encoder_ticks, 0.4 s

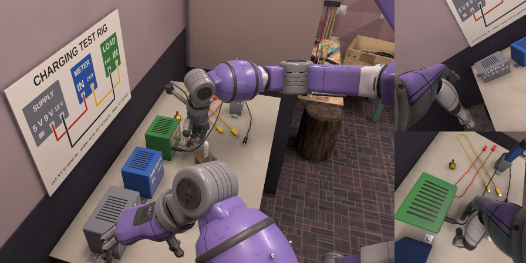R joints 101 26 -67 69 63 -96 140, 634 -129 49, 18 54 -82, -12 -81 -57, 11, tips 18 28 107, 18 66 108, 6 43 74, -10 40 66. L joints 94 58 -45 107 54 -90 46, 571 291 192, 1 -1 -100, -99 -17 0, 96, tips 15 12 123, 21 -106 124, 4 -106 125, -13 -107 122. Torso joints 369. Base. Camera 392 581 732, 22 -74 -64, -96 -28 0
3199,2342,1291,2839,2768,958,3639,11,18,28,107,18,66,108,6,43,74,-10,40,66,3122,2703,1538,3268,2665,1026,2570,96,15,12,123,21,-106,124,4,-106,125,-13,-107,122,369,0,0,2048

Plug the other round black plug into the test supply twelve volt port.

3229,2402,1281,2934,2784,893,3504,12,18,28,107,18,66,108,6,43,75,-10,40,66,3122,2702,1538,3267,2665,1026,2570,96,15,12,123,21,-106,124,4,-106,125,-13,-107,122,369,0,0,2048
